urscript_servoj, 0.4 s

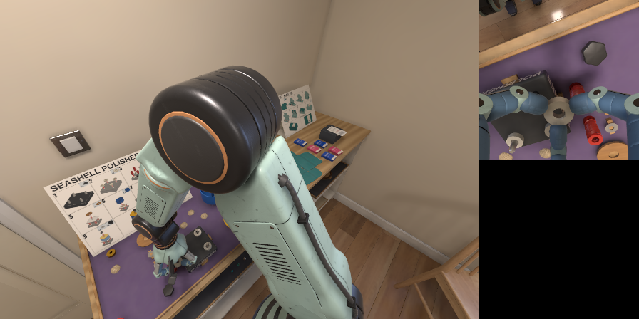R joints -23 20 127 -2 28 -16, 342 153 942, -1 2 -100, 76 65 0, 24, tips 0 -21 131, 17 10 132, -18 9 131. Torso joints 308. Base. Camera 34 154 1571, 58 -50 -64, -65 -76 0
servoj([-0.4001, 0.3451, 2.2188, -0.0401, 0.4951, -0.2751])
rq_move(211)
set_thumb([0.000, -0.021, 0.131])
set_index([0.017, 0.010, 0.132])
set_middle([-0.018, 0.009, 0.131])
set_torso([0.308])
set_base([0.000, 0.000, 0.0000])

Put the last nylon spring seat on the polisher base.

servoj([-0.3058, 0.3385, 2.2445, -0.0482, 0.4776, -0.3083])
rq_move(238)
set_thumb([0.000, -0.017, 0.130])
set_index([0.011, 0.007, 0.129])
set_middle([-0.012, 0.007, 0.128])
